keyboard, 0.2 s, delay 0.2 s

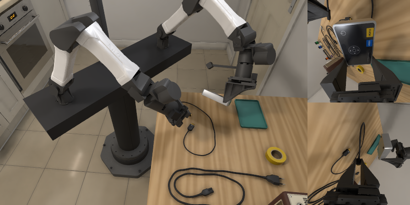R 107 596 520, 76 65 10, 58 -73 36, 14. L 270 581 564, -16 75 -64, 40 64 65, 70. Camera 681, -2 72 69, 100 2 0

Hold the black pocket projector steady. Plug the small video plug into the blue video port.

R> d9 r2 w7 i1 q4 l5 x10 L> d1 r5 s3 k2 q4 j6 x10
